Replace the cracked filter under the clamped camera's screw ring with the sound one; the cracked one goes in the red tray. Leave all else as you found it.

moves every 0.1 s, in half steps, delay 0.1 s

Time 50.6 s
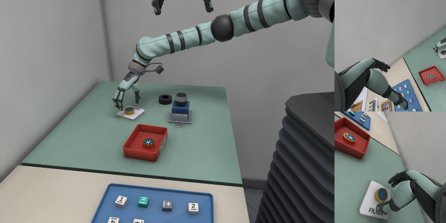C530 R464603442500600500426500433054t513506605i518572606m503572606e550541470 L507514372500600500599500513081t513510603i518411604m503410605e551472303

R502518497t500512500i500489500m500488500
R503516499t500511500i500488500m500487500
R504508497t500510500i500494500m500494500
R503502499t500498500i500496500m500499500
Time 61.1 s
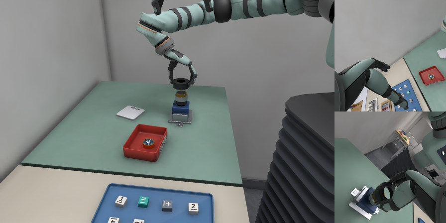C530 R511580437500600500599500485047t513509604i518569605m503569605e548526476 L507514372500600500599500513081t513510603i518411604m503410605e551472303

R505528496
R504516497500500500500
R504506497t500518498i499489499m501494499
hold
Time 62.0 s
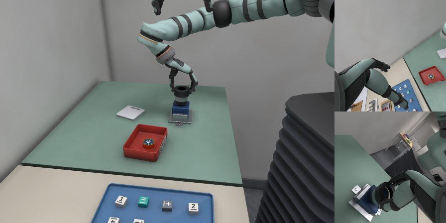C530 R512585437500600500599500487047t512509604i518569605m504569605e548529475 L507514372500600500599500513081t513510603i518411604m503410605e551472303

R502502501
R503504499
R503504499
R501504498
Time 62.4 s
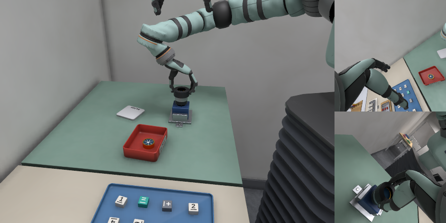C530 R512586437500600500599500487047t512509604i518569605m504569605e549530475 L507514372500600500599500513081t513510603i518411604m503410605e551472303

R502502497
R504500497
R503498499
hold
hold
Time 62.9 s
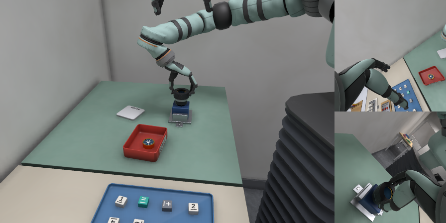C530 R512587437500600500599500487047t512509604i518569605m504569605e549531474 L507514372500600500599500513081t513510603i518411604m503410605e551472303

Rt503526495i499484497m500491498e500514496
Rt503531493i499480497m500489498e505530491
Rt503532492i499479496m500488498e507538488
Re507536488
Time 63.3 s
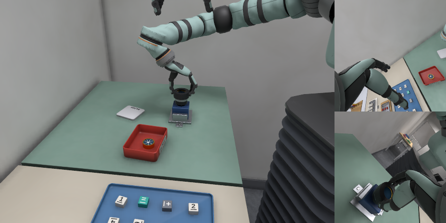C530 R512587437500600499599500487046t512510604i518568605m503569605e550536473 L507514372500600500599500513081t513510603i518411604m503410605e551472303

R504498497500508500500e508532490
R504498497500526500500e513526498
R504498497500550500500t503529493i499481497
R504498497500576500500t503528494i499482497m501489498
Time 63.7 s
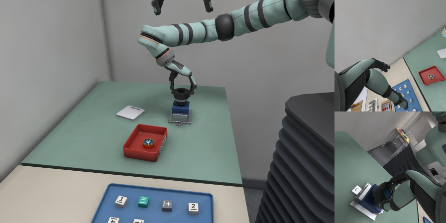C530 R512587437500600499594500467046t512510604i518568605m503568605e553542474 L507514372500600500599500513081t513510603i518411604m503410605e551472303

R506498497500596500500t503526494i499483497m501490498e552544522
R505498496500606500500t502525495i499484497
R505498496500610500500m501491498e573548525
R504498497500610500500t502525495i499486498
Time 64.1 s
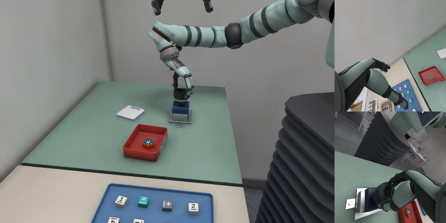C530 R512587437500600500544500410046t512509604i518567605m504568605e567552479 L507514373500600500599500513081t513510603i518411604m503410605e551472303

R504498497500610500500m500492498e583546516
R503498495500612500500t504524496
R502498497500612500500e579538502
R502498497501610503500t505526495m501491498
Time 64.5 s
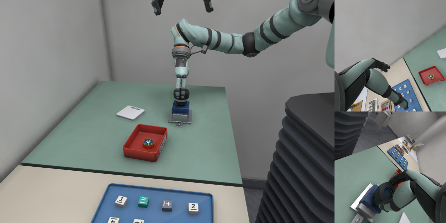C530 R512587436501600500461501408046t511509604i518568605m503568605e585560482 L507514372500600500599500513081t513510603i518411604m503410605e551472303

R502500497501610503500i499484498e557536484
R502498497499610502500e540544469
R503498495500610500500t504528494i499482497m500489498e521546454
R500500496502610501500
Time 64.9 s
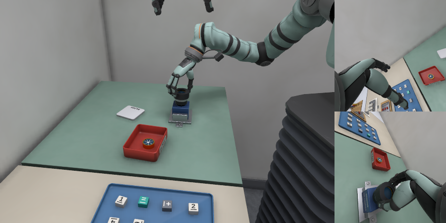C530 R512587436501600500405501468046t512510604i518569605m504569605e594569476 L507514372500600500599500513081t513510603i518411604m503410605e551472303

R500500496501610503500e488556414
R500498496501612503500t503528494m501489498
R499498497500612500500
R499498497500610500500
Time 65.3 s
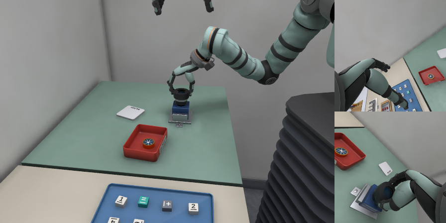C530 R511588437500600499414500551046t514510604i518568605m504568605e590582451 L507514372500600500599500513081t513510603i518411604m503410605e551472303

R501498498503602499500
R502498497503586499500t501527494i498484497m500491498
R502498497503560499500
R502498497503528499500t501526495
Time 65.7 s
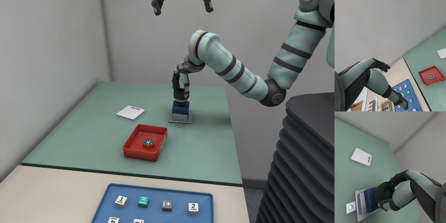C530 R511588437500600500461501592046t513510604i517568605m503568605e583583423 L507514372500600500599500513081t513510603i518411604m503410605e551472303

hold
hold
hold
Rt500516498i500490499m501494499
R503500499500498500500t500503500i500498500m500499500
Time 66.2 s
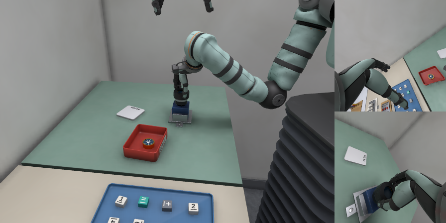C530 R511588437501600500465500593046t514510604i517569605m503568605e583583422 L507514372500600500599500513081t513510603i518411604m503410605e551472303

R504500500500496500500t500499500i500501500m500501500
R504500500500492500500t500499500i500501500m500502500
R503498499500476500500t499498500i499502500m500502500e509506542
R501496498500456500500t499498500i499502500m500503500
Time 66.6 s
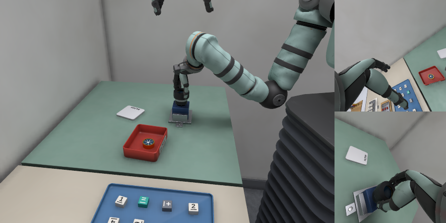C530 R512588437501600500456500590051t514507604i518571605m503570605e584584426 L507514372500600500599500513081t513510603i518411604m503410605e551472303

R500496500499430502500t499492500i500507500m500507500
R500496500499408502500t499491499m500507500e530486644
R501496498500396500500t499495500i501504500
R502496497500390500500t499499500
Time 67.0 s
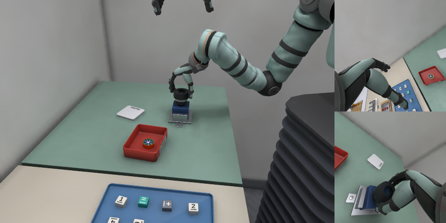C530 R511588437500600501411500546066t513499604i518578605m503577605e590581454 L507514372500600500599500513081t513510603i518411604m503410605e551472303

R502496497498388499500
R503496495498388499500
R501494494498388499500t500501500e503438577
R500494496497390501500
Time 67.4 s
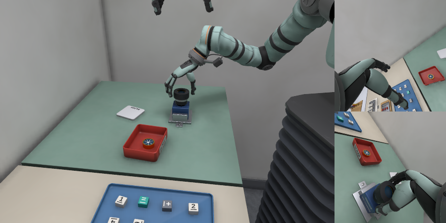C530 R512588436501600502407501464065t513500604i518578605m503578605e593566479 L507514373500600500599500513081t513510603i518411604m503410605e551472303

R501494498497390501500e469456535
R501494498497390501500
R499494497497388501500e434468504
R501494498498388499500
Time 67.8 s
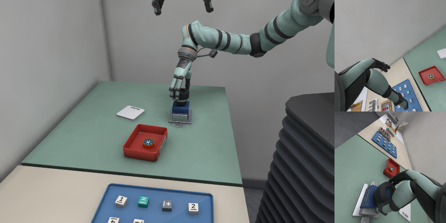C530 R512588436500600501465501406065t513501604i518578605m503578605e584558484 L507514372500600500599500513081t513510603i518411604m503410605e551472303

R502494497498390499500e416466483
R502494497500390500500
R503494499500388500500
R503494499500390500500
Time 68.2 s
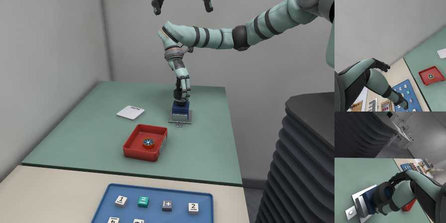C530 R512588436500600500547500412065t513501604i518578605m503578605e566549480 L507514372500600500599500513081t513510603i518411604m503410605e551472303

R501494498500390500500
R501494498500394500500e428436474
R501496498502412501500e443432482
R503496502502434501500e460448485
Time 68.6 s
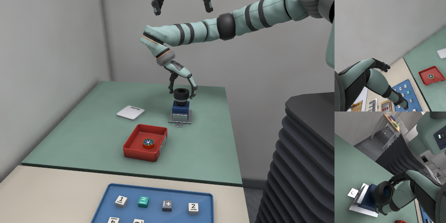C530 R512588436500600499596500471065t513501604i518578605m503578605e551537475 L507514372500600500599500513081t513510603i518411604m503410605e551472303

R504494500500464500500
R503496499500488500500
hold
hold
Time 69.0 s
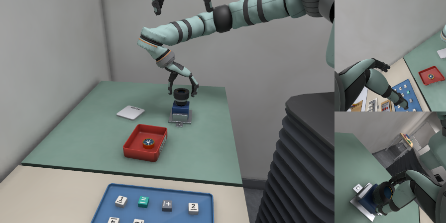C530 R512588437500600499599500488065t513501604i518578605m503578605e549534474 L507514372500600500599500513081t513510603i518411604m503410605e551472303

hold
Re500514496
R504496497e505526491
Rt500501500i500499500m500499500e506530490
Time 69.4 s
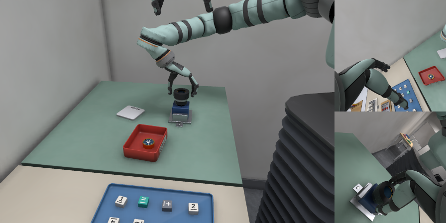C530 R512588437500600499599500487065t513501604i518578605m503578605e550536473 L507514372500600500599500513081t513510603i518411604m503410605e551472303

Rt500506500i500494500m500494500
R504498497500502500500t500512500i500488500m500488500e502516492
R502496497500516500500t500512500i500488500m500488500e506518497
R503498499502536501500t500504500i500498500m500499500
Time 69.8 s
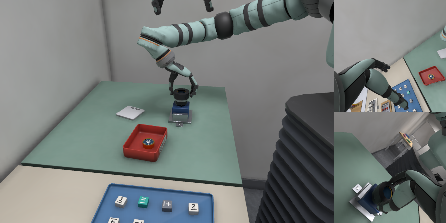C530 R512588436500600499598500482049t513507605i518569605m503568605e551540472 L507514372500600500599500513081t513510603i518411604m503410605e551472303

R503498499502560501500t501514499i499494500m501500500
R502498497500582500500t502525496i499487498m500496499
R504498497500598500500t503530494i499482497m500493498e554542523
R504496497500606500500
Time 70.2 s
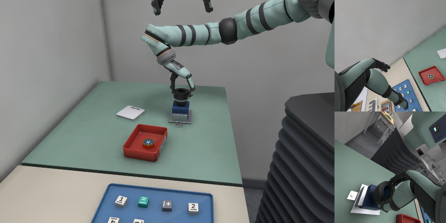C530 R511588436500600500571500430047t511509604i518569605m503568605e560547477 L507514373500600500599500513081t513510603i518411604m503410605e551472303

R504496497499590502500t504532492i499479496m500490498
R504496497499560502500t505532492
R502496497500542500500
R503496495500536500500e526518503
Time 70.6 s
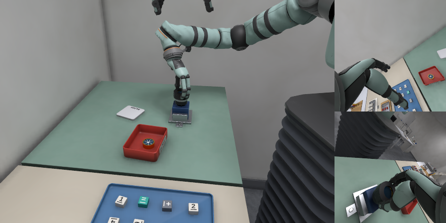C530 R511588437500600500527500404046t511510604i518568605m503568605e570552481 L507514372500600500599500513081t513510603i518411604m503410605e551472303

R505496496499536502500t506530493i499480496
R504496497499536502500t505529494i499482497m501492499
R504496497500556500500t505527494i499483497m501493499
R504498497500586500500t505526495i499484497e561528506
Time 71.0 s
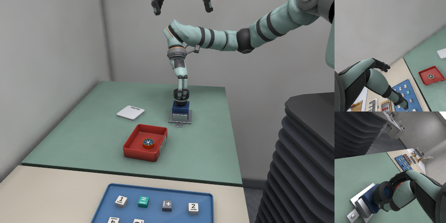C530 R511588437500600500493500400046t512509605i518568605m503568605e578555483 L507514372500600500599500513081t513510603i518411604m503410605e551472303

R504498497500604500500t504525496
R504498497500608500500t504524496i500485498m501494499e564532496
R503498495499610502500e551538482
R502498497501610503500e536542472
